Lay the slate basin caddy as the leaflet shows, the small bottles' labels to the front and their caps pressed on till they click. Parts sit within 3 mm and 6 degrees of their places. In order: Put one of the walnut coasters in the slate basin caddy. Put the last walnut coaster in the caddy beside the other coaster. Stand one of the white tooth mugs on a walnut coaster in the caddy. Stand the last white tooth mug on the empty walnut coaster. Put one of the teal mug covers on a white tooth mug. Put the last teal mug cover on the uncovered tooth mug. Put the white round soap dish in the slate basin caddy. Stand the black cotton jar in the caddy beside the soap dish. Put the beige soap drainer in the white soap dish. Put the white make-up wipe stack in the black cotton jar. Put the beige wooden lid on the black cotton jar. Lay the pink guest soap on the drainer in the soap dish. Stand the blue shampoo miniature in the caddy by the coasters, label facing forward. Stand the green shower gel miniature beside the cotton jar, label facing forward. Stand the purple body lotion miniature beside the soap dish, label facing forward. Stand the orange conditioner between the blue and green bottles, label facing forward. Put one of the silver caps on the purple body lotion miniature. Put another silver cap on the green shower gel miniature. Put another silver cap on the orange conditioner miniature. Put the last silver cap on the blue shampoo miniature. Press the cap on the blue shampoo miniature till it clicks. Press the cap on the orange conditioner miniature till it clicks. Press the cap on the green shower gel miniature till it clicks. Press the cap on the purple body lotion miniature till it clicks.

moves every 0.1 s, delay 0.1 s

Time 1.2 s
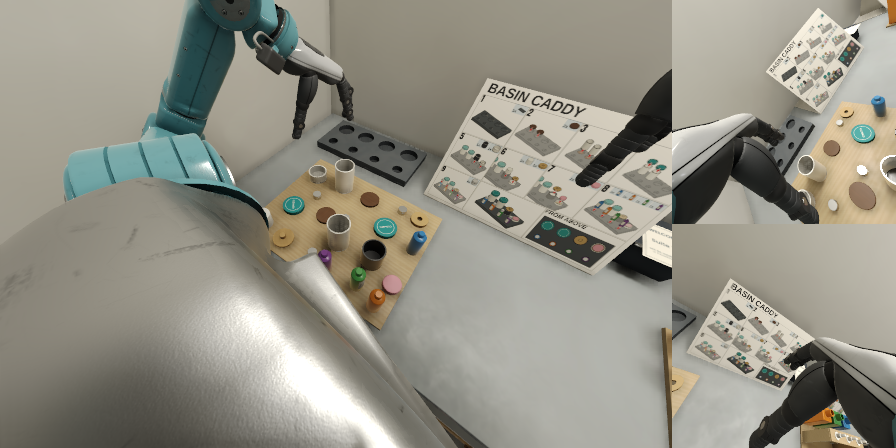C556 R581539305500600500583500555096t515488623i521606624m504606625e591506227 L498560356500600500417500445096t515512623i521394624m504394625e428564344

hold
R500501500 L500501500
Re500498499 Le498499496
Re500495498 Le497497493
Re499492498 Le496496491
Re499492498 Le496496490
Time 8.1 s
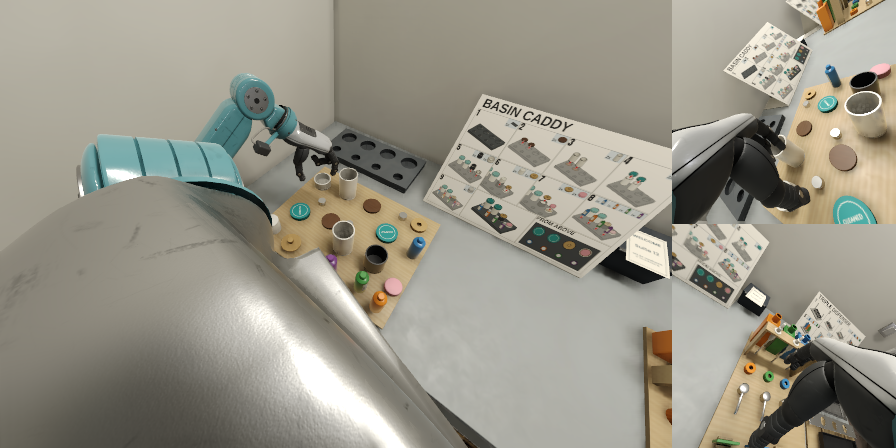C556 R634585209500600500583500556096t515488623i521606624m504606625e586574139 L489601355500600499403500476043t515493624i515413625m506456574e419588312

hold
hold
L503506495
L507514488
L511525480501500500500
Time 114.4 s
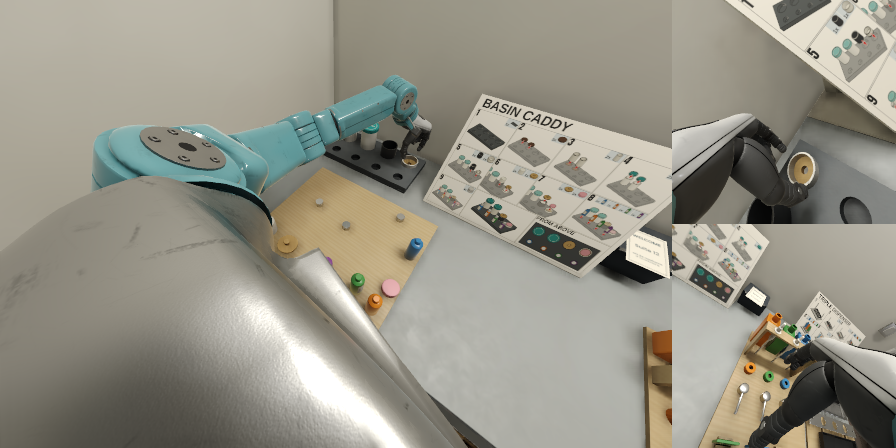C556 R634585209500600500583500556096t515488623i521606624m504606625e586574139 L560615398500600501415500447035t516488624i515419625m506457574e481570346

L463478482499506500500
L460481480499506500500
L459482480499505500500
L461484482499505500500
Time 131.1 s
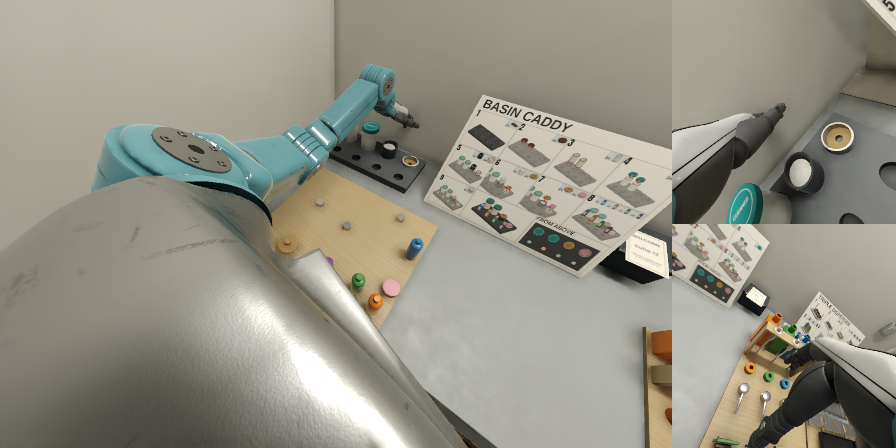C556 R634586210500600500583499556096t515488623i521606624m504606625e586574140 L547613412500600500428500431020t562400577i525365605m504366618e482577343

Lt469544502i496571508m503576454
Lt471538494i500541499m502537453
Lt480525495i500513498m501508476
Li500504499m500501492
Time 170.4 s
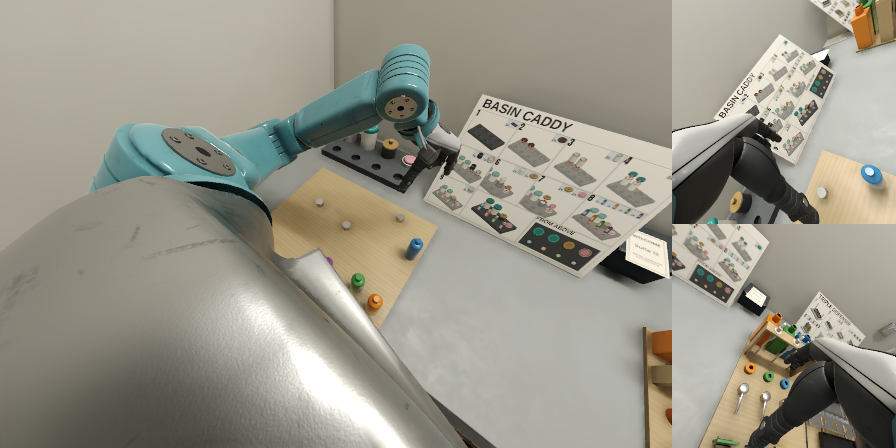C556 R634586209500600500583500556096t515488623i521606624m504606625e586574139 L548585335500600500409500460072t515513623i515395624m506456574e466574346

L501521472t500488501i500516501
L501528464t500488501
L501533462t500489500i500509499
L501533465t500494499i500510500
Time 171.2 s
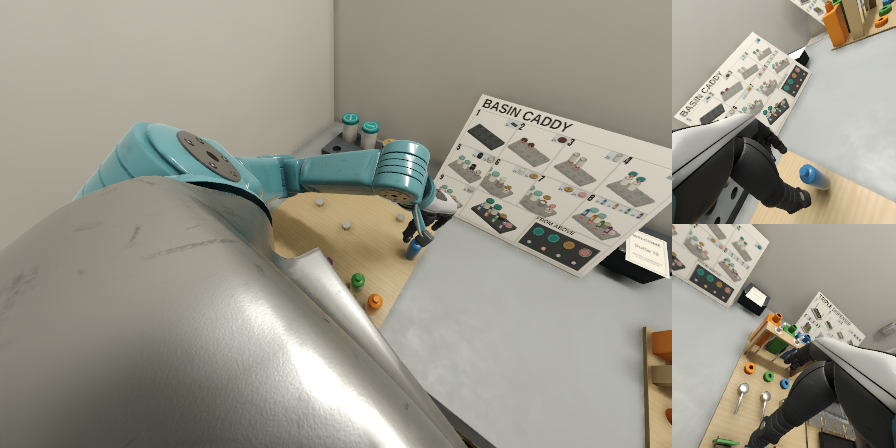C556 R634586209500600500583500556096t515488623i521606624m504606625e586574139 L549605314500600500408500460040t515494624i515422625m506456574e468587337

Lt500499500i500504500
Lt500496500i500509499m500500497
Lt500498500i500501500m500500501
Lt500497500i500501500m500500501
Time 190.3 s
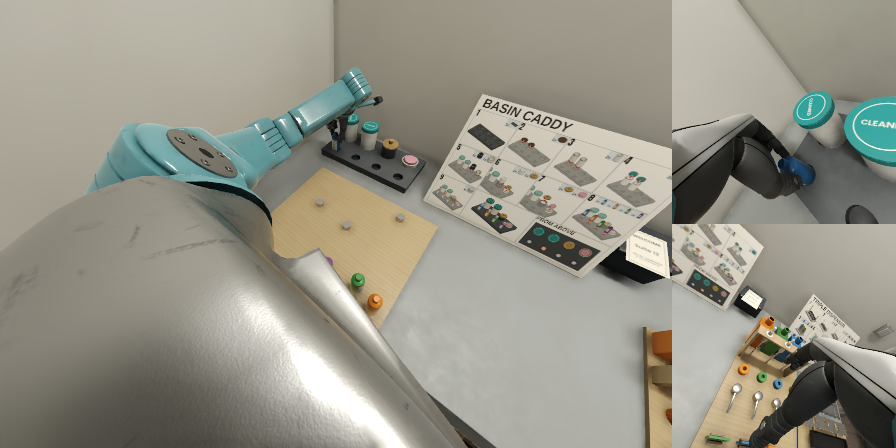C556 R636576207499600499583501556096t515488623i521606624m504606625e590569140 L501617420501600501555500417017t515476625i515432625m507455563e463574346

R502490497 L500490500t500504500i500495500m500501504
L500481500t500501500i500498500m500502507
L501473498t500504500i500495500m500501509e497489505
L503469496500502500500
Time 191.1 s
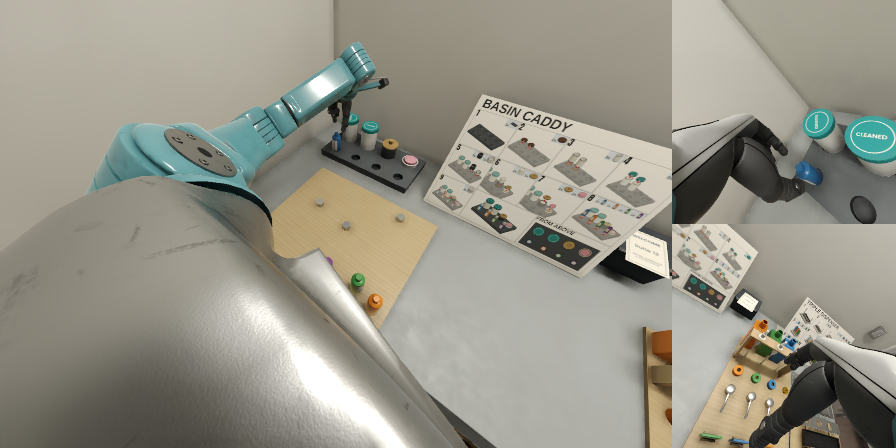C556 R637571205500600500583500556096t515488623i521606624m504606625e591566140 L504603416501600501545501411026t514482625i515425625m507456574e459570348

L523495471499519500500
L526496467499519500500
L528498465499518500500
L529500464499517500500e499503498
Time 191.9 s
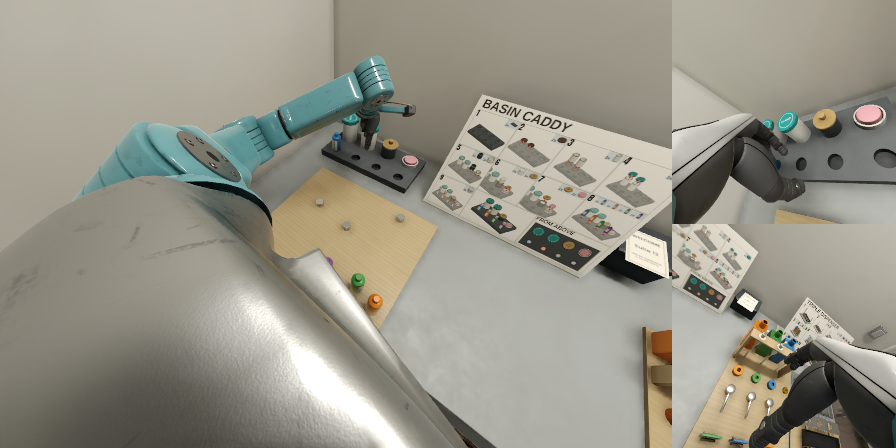C556 R637571205500600500583500556096t515488623i521606624m504606625e591566140 L524600390500600501493501400026t515482625i515425625m507456574e454572346

L523500471499518500500
L522500472499518500500
L519500477500515500500
L514500484500511500500
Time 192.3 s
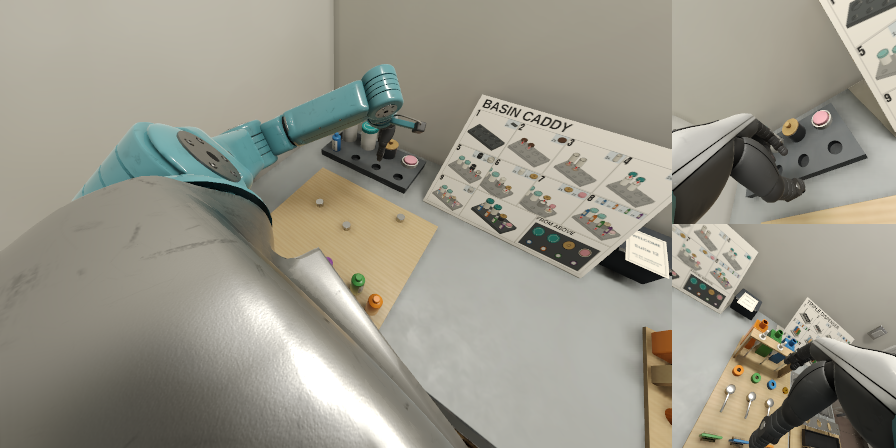C556 R637571205500600500583500556096t515488623i521606624m504606625e591566140 L534600378500600500466500406026t515482625i515425625m507456574e456574345

L507500491500506500500
L502500497
hold
hold
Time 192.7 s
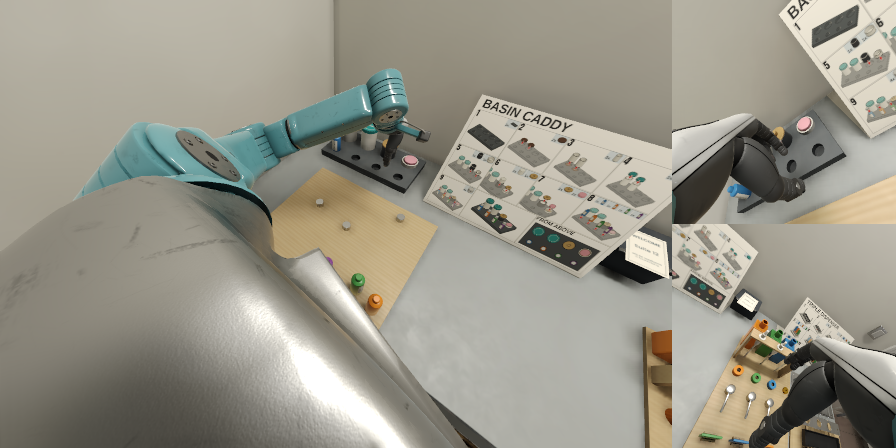C556 R637571205500600500583500556096t515488623i521606624m504606625e591566140 L538600373500600501457501410026t515482625i515425625m507456574e457575345

B499498502
B498490509
B496479518
L501499498500500500500 B495468528
B493459536
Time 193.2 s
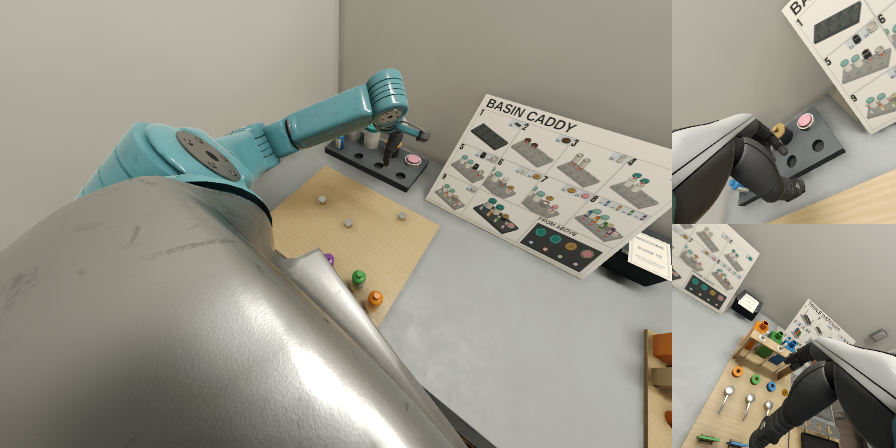C556 R638570205500600499582500557096t515488623i521606624m504606625e593566139 L537601372500600500458500409026t515482625i515425625m507456574e457575343

B492451543
B491444549
L501499499500500500500 B490439553
B490437556
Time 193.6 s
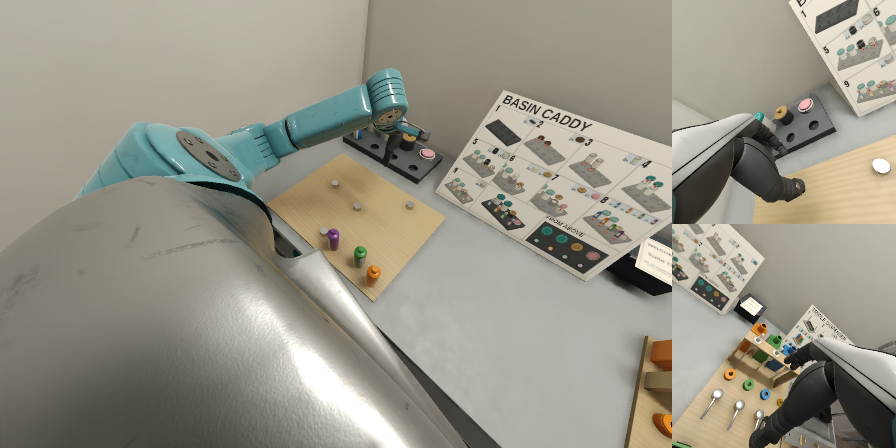C556 R641568204500600500582500557096t515488623i521606624m504606625e596564138 L540598371500600500458500409026t515482625i515425625m507456574e460572341

L500500500 B491436557
B491436556
B491439554
B491444550
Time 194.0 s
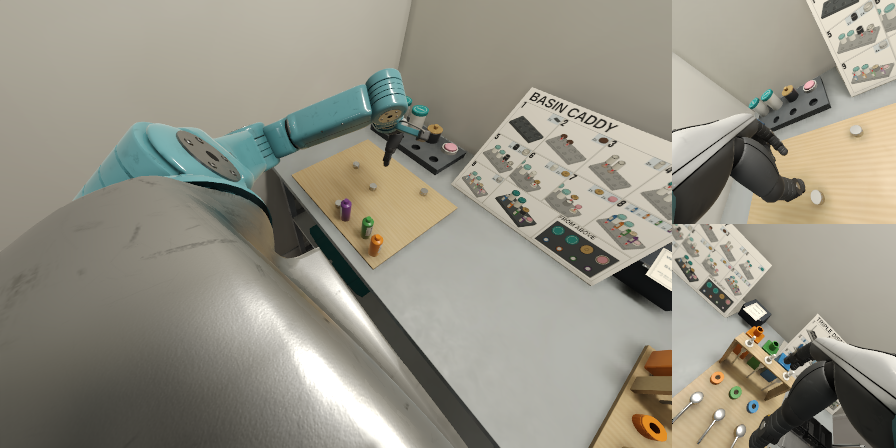C556 R642566206500600500581500558096t515488623i521606624m504606625e598561140 L538596372500600500459500409026t515482625i515425625m507456574e458570341

B492450545
B493458538
B494467530
B496477521
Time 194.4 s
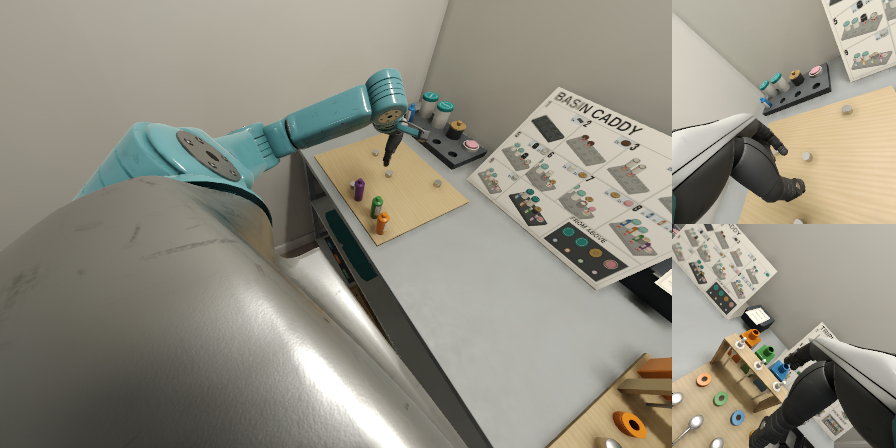C556 R637570207500600500582500558096t515488623i521606624m504606625e593565141 L535599373500600500458500409026t515482625i515425625m507456574e455574343

B498487511
hold
hold
hold
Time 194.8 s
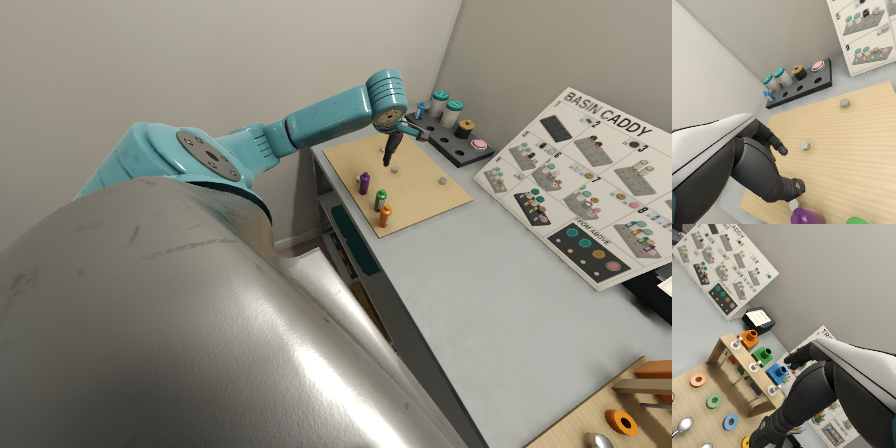C556 R636569208500600500583500556096t515488623i521606624m504606625e590564143 L537599376500600500457500410026t515482625i515425625m507456574e457573348

hold
hold
hold
hold
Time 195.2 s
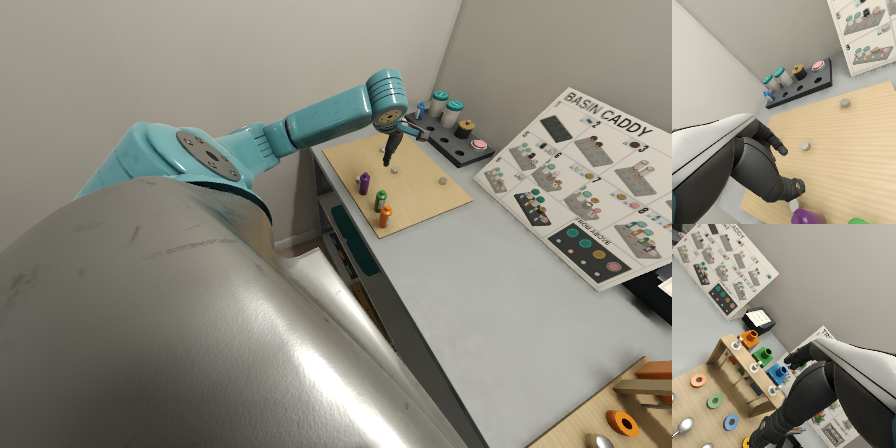C556 R637569207500600500583500556096t515488623i521606624m504606625e591564142 L537599376500600500457500410026t515482625i515425625m507456574e457573348

L498500491500497500500
L495500481500493500500
L492502469500488500500
L490504462500484500500
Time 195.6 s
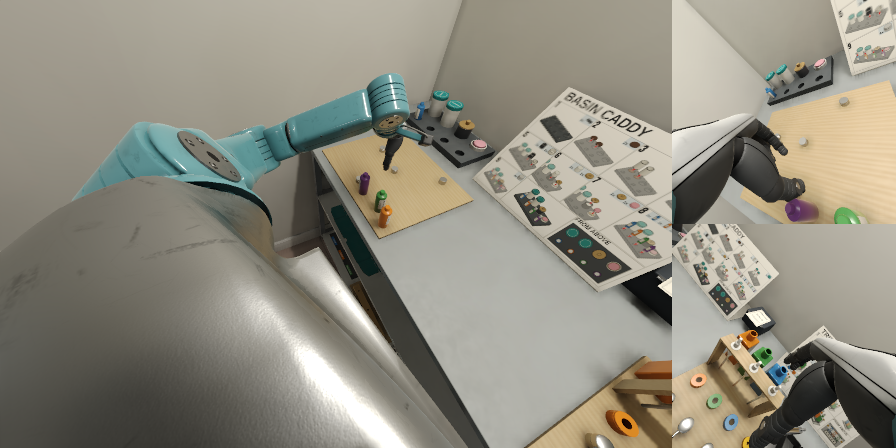C556 R636569207500600500583500556096t515488623i521606624m504606625e591564142 L536599371500600500463500407026t515482625i515425625m507456574e457574347

L491506464500482500500
L493508471499482500500e511505498
L495512482499488500500e506499501
L497513491500494501500e501501499
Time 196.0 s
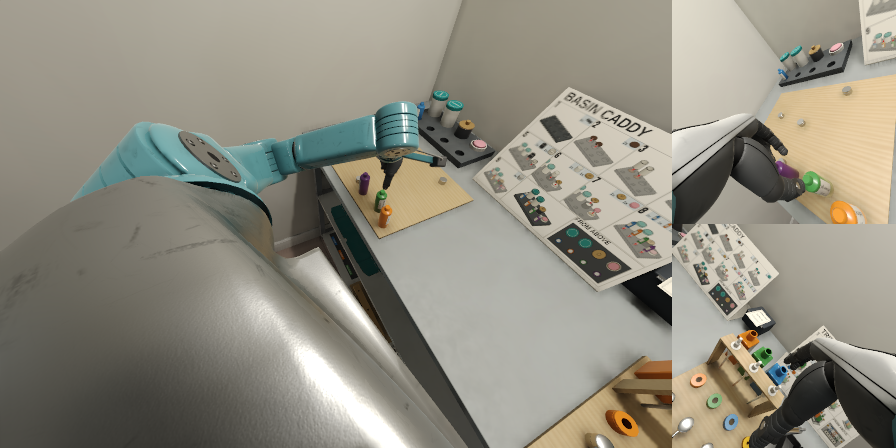C556 R637569207500600500583500556096t515488623i521606624m504606625e591564142 L533602357501600500487500401026t515482625i515425625m507456574e461579344

L498510496
hold
hold
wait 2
L501506500
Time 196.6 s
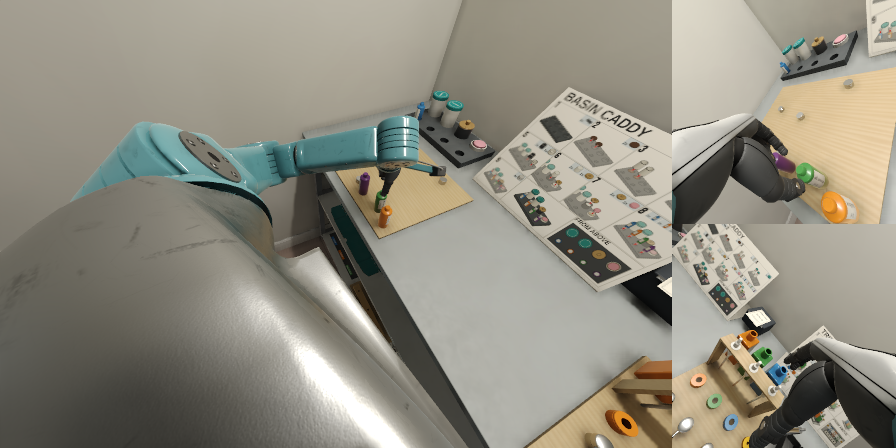C556 R637569207500600500583500556096t515488623i521606624m504606625e591565142 L532605355500600500490500401026t515482625i515425625m507456574e461580344

L502513500500499500500
L501518500
L500519500t500496500i500503500
L500518500t500494500i500505500
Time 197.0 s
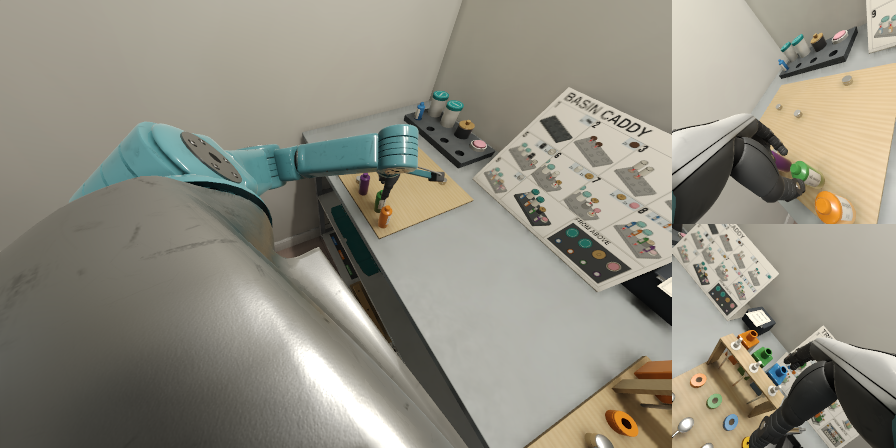C556 R637569207500600500583500556096t515488623i521606624m504606625e591565142 L532609355500600500490500400026t515482625i515425625m507456574e460581343

L500515500i500505500
L500509500t500495500i500505500
Lt500495500i500505500
Lt500495500i500505500
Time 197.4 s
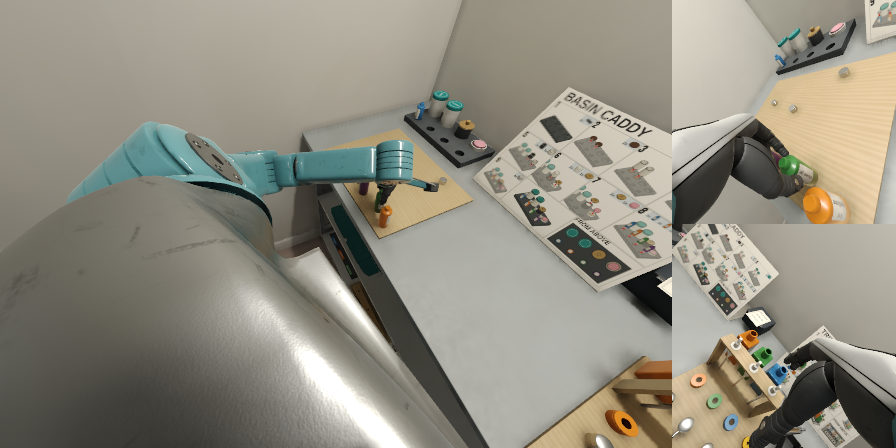C556 R637569207500600500583500556096t515488623i521606624m504606625e591565142 L532616355500600500491500400018t515476625i515430625m507456574e459583341

Lt500495500i500506500
Lt500497499i501504499
Lt500493498i501507498m500500497
Lt500491497i501509497
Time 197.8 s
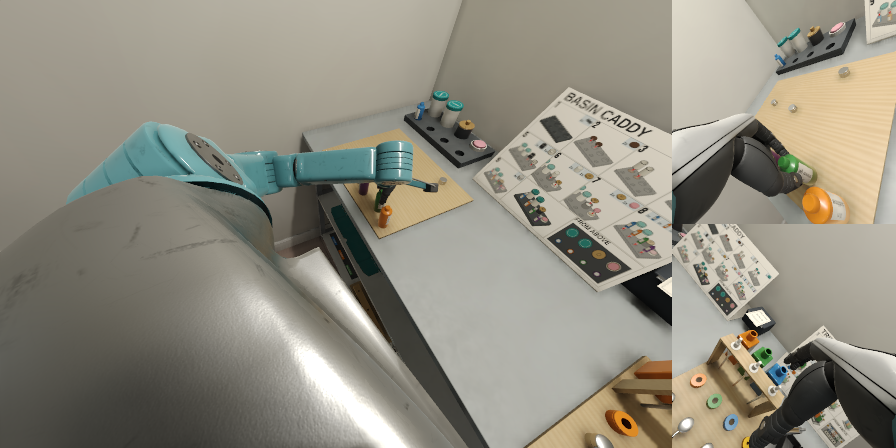C556 R637569207500600500583500556096t515488623i521606624m504606625e591565142 L532616355500600500491500400014t515474625i515432626m507456574e459583341

Lm500500497
Lt500490498i501510498m500500497
Lt501490498m500500497
L500498500m500500497
L500490500
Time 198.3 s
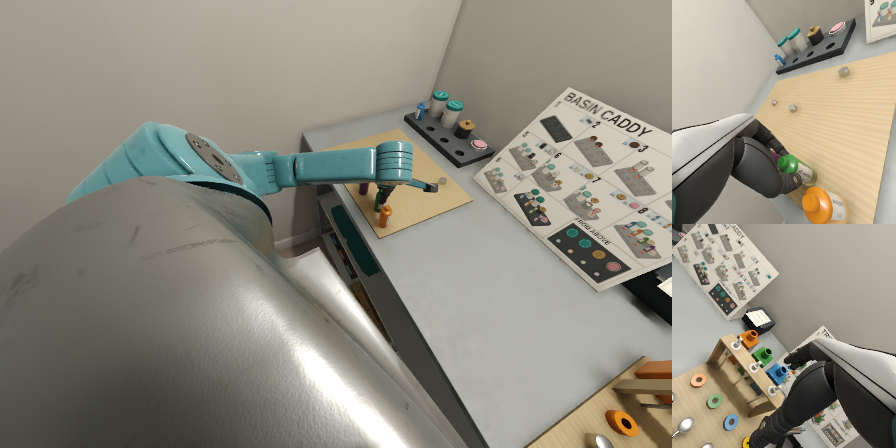C556 R637569207500600500583500556096t515488623i521606624m504606625e591565142 L532616355500600500491500400013t515473624i515433625m507456569e459583341

L500480500m500500497
L500470501
L500462503e506476518
L498460508m500500497e502462525
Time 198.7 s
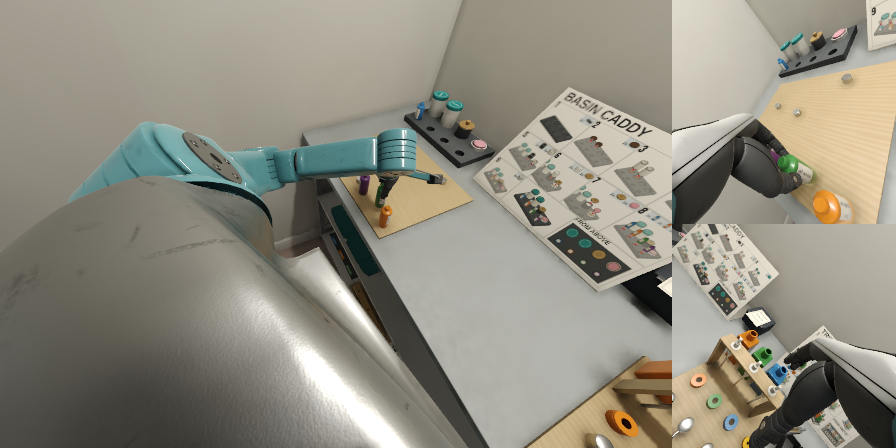C556 R637569207500600500583500556096t515488623i521606624m504606625e591565142 L532608356500600500490500400013t515473624i515433626m507456566e461581343

L495462514499501500500e495459523
L493467522499506500500e483459518
L492472530500512500500e473462512
L489480539500516500500e464466506
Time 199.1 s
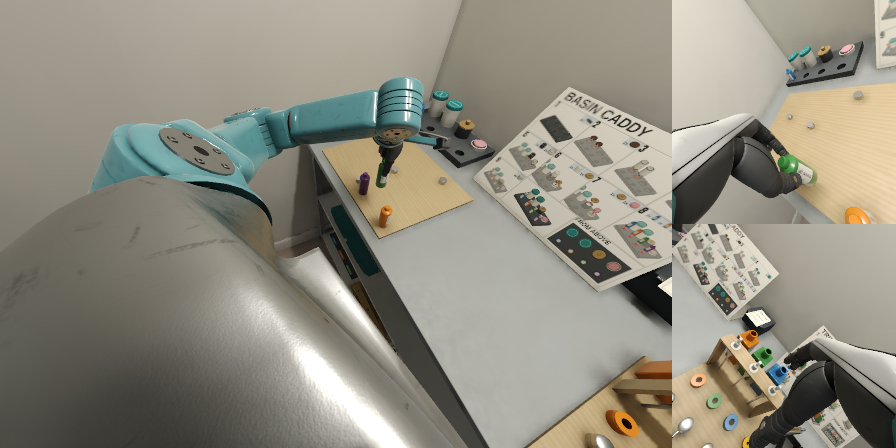C556 R636569207500600500583500556096t515488623i521606624m504606625e591564142 L531592361500600500487500401013t515473624i515433626m507456563e458564352

L487487545499519500500e462471501
L485493550499519500500e465477497
L485497553500519499500
L485499554501519499500
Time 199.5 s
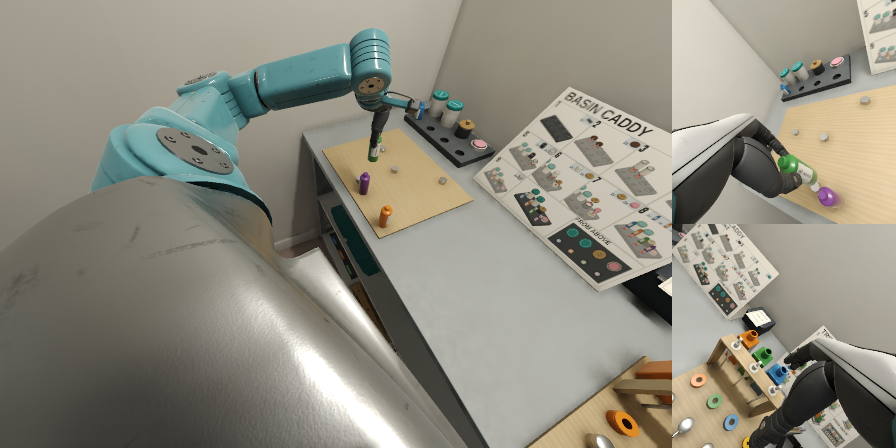C556 R636569207500600500583500556096t515488623i521606624m504606625e591564142 L525586380499600499462499407013t515473624i515433626m507456563e444552353

L484499554501519499500
L484500554501519500500
L485500554500519500500
L486500552500518500500
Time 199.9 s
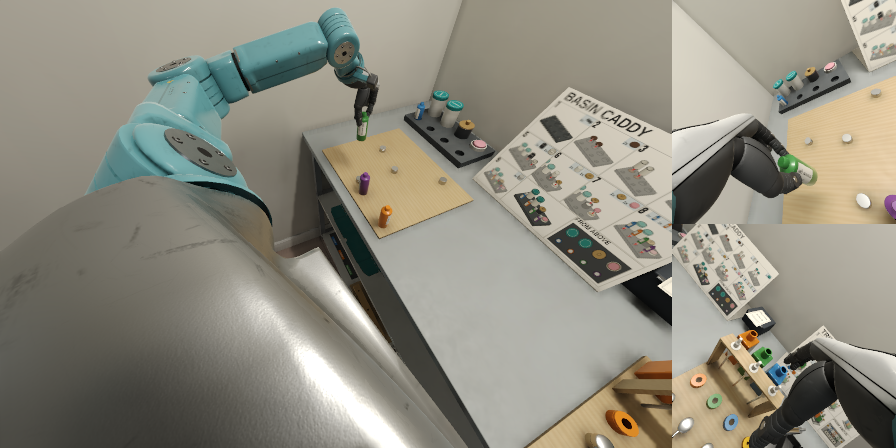C556 R636569207500600500583500556096t515488623i521606624m504606625e591565142 L519586402500600499438499421013t515473624i515433626m507456563e439547352

L486500548501516500500
L489501537501513500500
L493501524501509500500
L496501512501505501500
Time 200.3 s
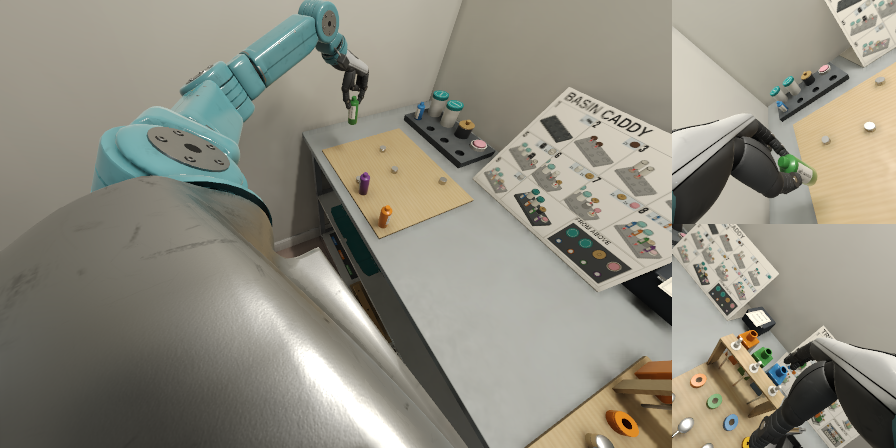C556 R636569207500600500583500556096t515488623i521606624m504606625e591564142 L514585420500600499423499436013t515473624i515433626m507456563e449551354

L498500504
hold
hold
B500503497
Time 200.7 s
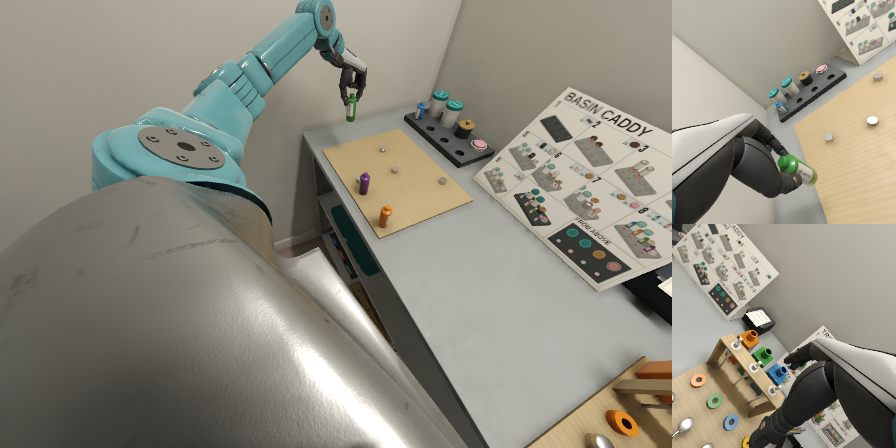C556 R636569207500600500583500556096t515488623i521606624m504606625e591564142 L512586425500600499419499441013t515473624i515433626m507456563e453551355

B499510489
B497519477
B495529464
B494538453
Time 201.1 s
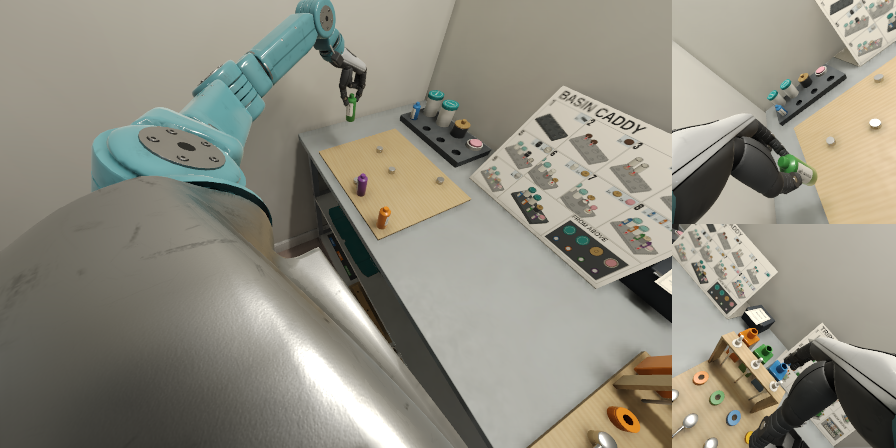C556 R636572205500600500583500556096t515488623i521606624m504606625e588567140 L511588423500600500419499441013t515473624i515433626m507456563e452554354

B494546444
B494552437
B493556431
B493559427
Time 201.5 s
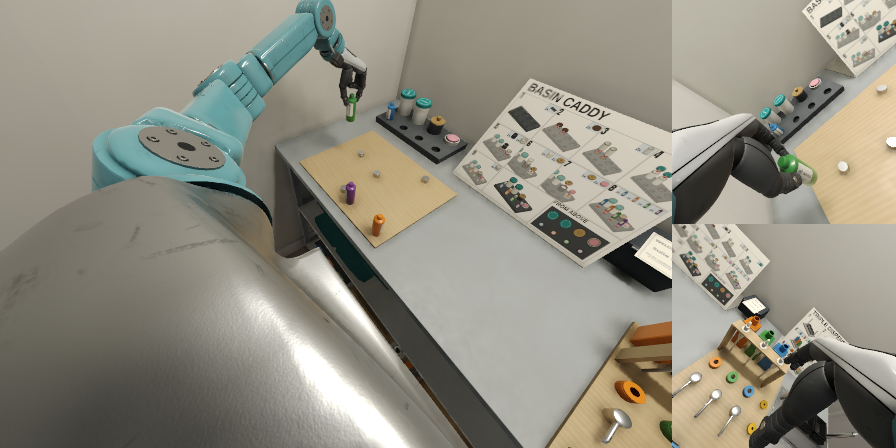C556 R631571209500600500584500554096t515488623i521606624m504606625e583567145 L513588430500600499417499444013t515473624i515433626m507456563e451554361

B493561425
B493561425
B493559427
B494556431
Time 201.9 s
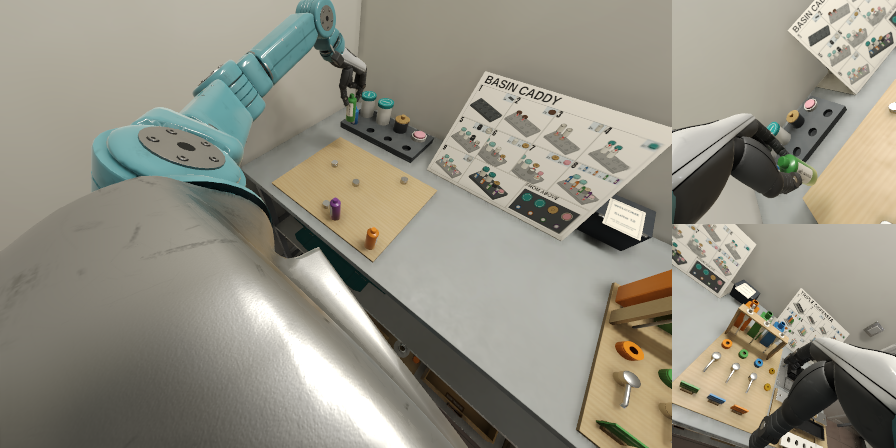C555 R636572209500600500583500556096t515488623i521606624m504606625e585567144 L512588427500600499419499441013t515473624i515433626m507456563e453554360

B494551438
B494544446
B495536456
B496527466
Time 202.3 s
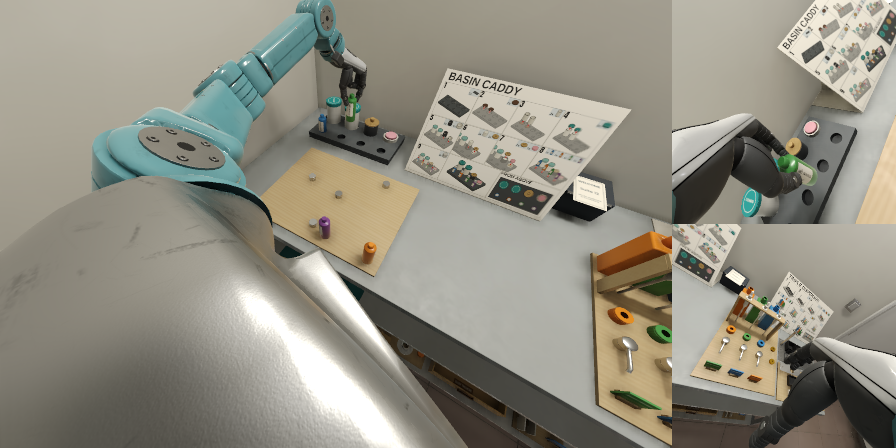C555 R631567207500600500584500555096t515488623i521606624m504606625e584563143 L512584427500600499418499443013t515473624i515433626m507456563e451549358

B497517478
B499507490
hold
hold
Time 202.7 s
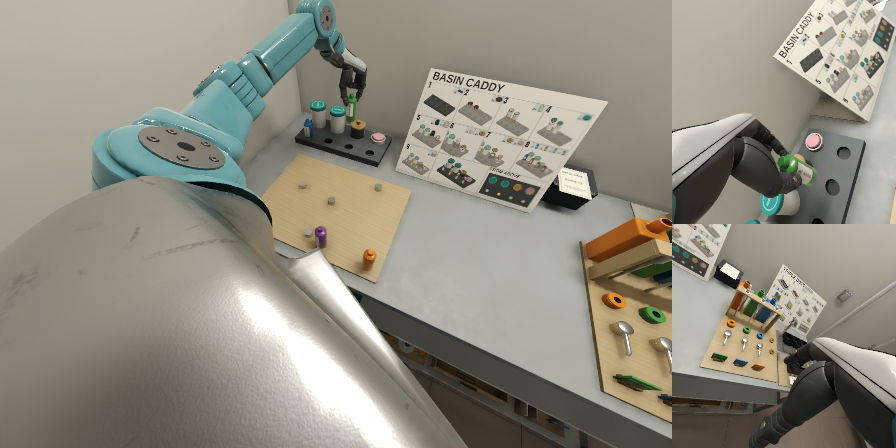C556 R638572208500600500582500557096t515488623i521606624m504606625e593568142 L512589424500600499419499441013t515473624i515433626m507456563e453554354

hold
hold
hold
hold
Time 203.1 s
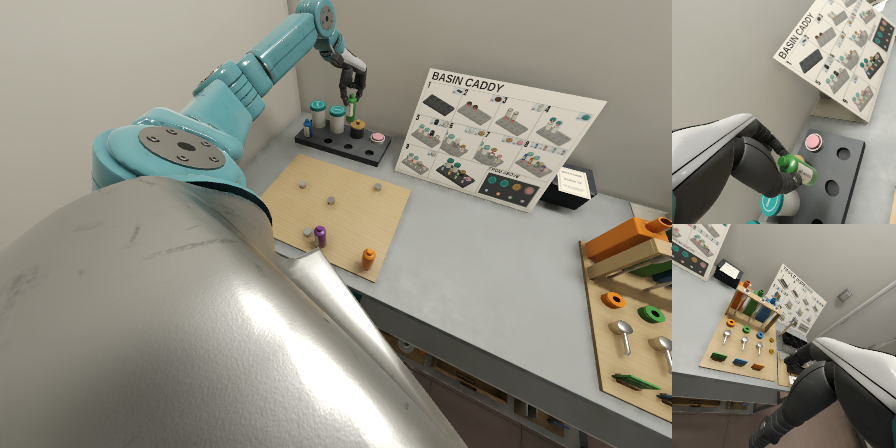C556 R636570208500600500582500557096t515488623i521606624m504606625e591566143 L510587424500600499420499441013t515473624i515433626m507456563e451553354

L500507500
L499516500500499500500
L499527500
L499534500500498499500
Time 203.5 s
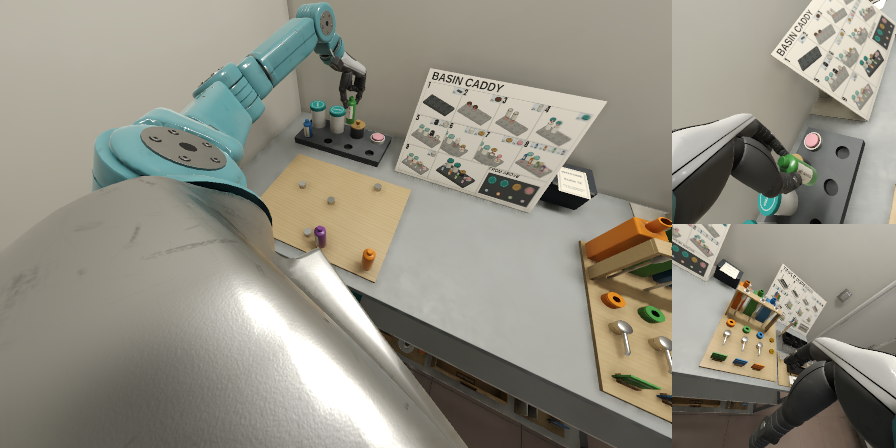C556 R636570208500600500582500557096t515488623i521606624m504606625e591566143 L510590424500600499420499440013t515473624i515433626m507456563e450554354

L499538499501498499500
L499536499501498500500
L500528500500498500500
L500519500
